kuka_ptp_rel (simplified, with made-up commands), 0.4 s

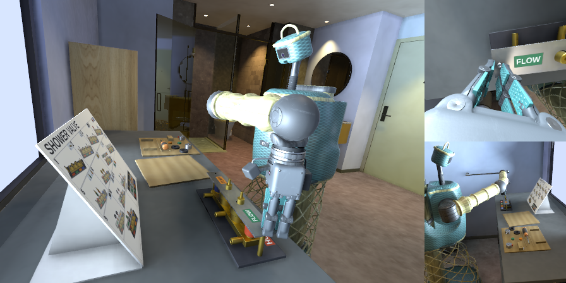R joints 100 -23 90 49 -80 -92 -66, 701 467 91, -1 1 -100, -65 -76 0, 15. Torso joints 497. Base. Camera 1055 694 364, -58 -78 -25, -81 58 9

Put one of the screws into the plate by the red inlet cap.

PTP_REL {A1 0.26, A2 0.41, A3 -0.26, A4 0.60, A5 0.41, A6 0.14, A7 5.97}
GRIP(0.0)
SET_torso({t1 -1.0})
SET_base({forward 0.0, left 0.0, turn_left 0.05})
